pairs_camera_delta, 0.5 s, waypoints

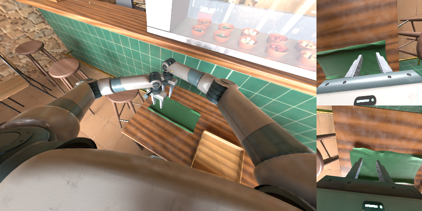R 68 -95 857, 1 59 81, 83 45 -33, 53. L -2 -7 803, 6 52 85, -83 -45 33, 53. Base. Camera 1542, 0 -53 -85

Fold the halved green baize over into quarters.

R: position x=+4 y=+1 z=-2 rotation rx=+0.2 ry=-0.1 rz=+0.1 | L: position x=+4 y=+1 z=-3 rotation rx=+0.1 ry=-0.1 rz=+0.1 | base forward=+9 left=+43 turn_left=+2.7
